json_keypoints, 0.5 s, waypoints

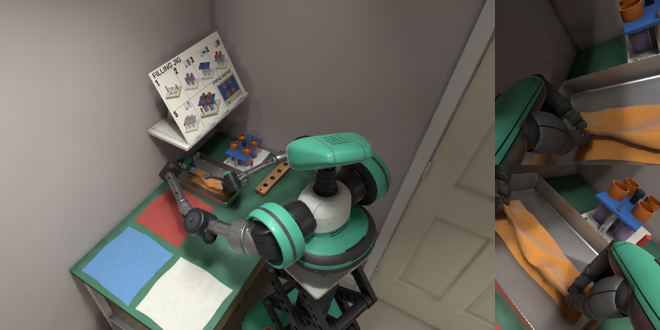R 518 65 57, 20 11 -97, 71 -70 6, 0, tips 15 39 126, 16 52 126, 6 45 63, -10 43 56, -22 42 51. L 693 118 58, 6 -35 -93, -67 68 -30, 0, tips 14 -38 126, 16 -53 126, 6 -45 63, -10 -43 56, -22 -42 50. Base. Camera -395 659 1273, 56 -44 -70, -61 -79 1
{"right": {"points": [494.1, 51.5, 173.7, 510.5, 71.6, 56.1, 524.7, 57.6, 57.4], "thumb": [14.7, 38.9, 125.7], "index": [16.4, 52.0, 125.8], "middle": [6.4, 45.3, 62.5], "ring": [-10.3, 43.2, 55.9], "little": [-22.0, 41.6, 50.8]}, "left": {"points": [686.1, 160.6, 170.1, 686.1, 125.3, 54.9, 699.4, 111.6, 60.9], "thumb": [14.4, -38.0, 125.8], "index": [16.2, -53.4, 126.1], "middle": [6.2, -44.7, 62.9], "ring": [-10.1, -43.2, 55.9], "little": [-21.8, -41.9, 50.5]}, "base": [0.0, 0.0, 0.000]}

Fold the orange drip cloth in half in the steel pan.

{"right": {"points": [490.0, 56.4, 192.8, 510.0, 78.9, 76.2, 524.9, 65.6, 77.9], "thumb": [15.9, 53.8, 120.8], "index": [18.1, 39.2, 121.3], "middle": [6.4, 45.4, 62.6], "ring": [-10.4, 43.3, 55.8], "little": [-21.5, 41.5, 50.8]}, "left": {"points": [672.5, 179.5, 184.4, 684.6, 133.7, 73.7, 697.8, 121.3, 82.1], "thumb": [15.5, -53.5, 120.1], "index": [18.5, -39.3, 121.3], "middle": [6.2, -43.7, 64.1], "ring": [-10.2, -42.8, 55.4], "little": [-21.3, -41.6, 51.0]}, "base": [0.0, 0.0, -0.001]}
